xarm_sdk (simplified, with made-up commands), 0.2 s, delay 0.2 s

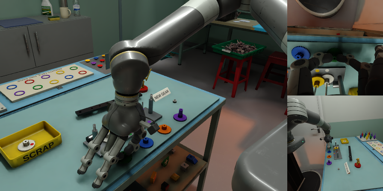R 439 210 26, -2 9 -100, -17 98 9, 7, tips 0 -18 156, 30 116 164, 0 13 158, -30 116 164. Base. Camera 34 471 493, 68 -55 -49, -62 -79 3
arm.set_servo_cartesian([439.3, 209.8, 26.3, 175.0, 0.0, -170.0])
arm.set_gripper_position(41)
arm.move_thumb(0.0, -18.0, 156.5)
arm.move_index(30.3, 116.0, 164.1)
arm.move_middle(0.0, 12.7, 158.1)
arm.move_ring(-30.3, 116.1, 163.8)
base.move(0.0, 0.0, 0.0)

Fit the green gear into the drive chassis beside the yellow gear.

arm.set_servo_cartesian([447.6, 204.7, 88.4, 175.0, 0.1, -176.5])
arm.set_gripper_position(0)
arm.move_thumb(0.0, -9.5, 152.3)
arm.move_index(30.3, 103.0, 172.8)
arm.move_middle(0.0, 0.0, 152.1)
arm.move_ring(-30.3, 103.8, 172.1)
